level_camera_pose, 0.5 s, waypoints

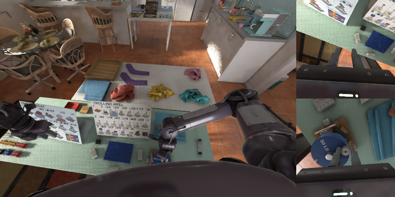R 91 717 139, 0 100 0, 41 0 91, 22. L -490 531 170, 0 100 0, 98 0 19, 31. Base. Camera 853, 0 79 61, 100 0 0
R523679285500600500541500591022 L378633293500600500598500519031 B500500500

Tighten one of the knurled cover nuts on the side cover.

R523679285500600500600500503018
